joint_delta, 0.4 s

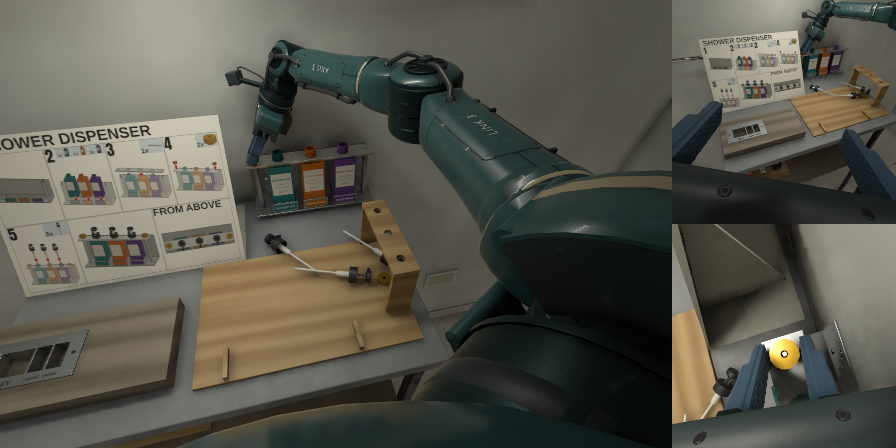R joints 89 34 -97 37 -60 70 -59, 671 -302 166, 25 41 -88, 84 -54 -1, 30. L joints -31 52 84 133 -47 82 -33, 262 331 405, 62 -72 -32, -79 -59 -18, 110. Torso joints 484. Base. Head -40 44. Camera 92 -53 535, 55 -46 -69, -64 -77 0

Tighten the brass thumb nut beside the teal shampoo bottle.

R499497501493501502496470 B500500500
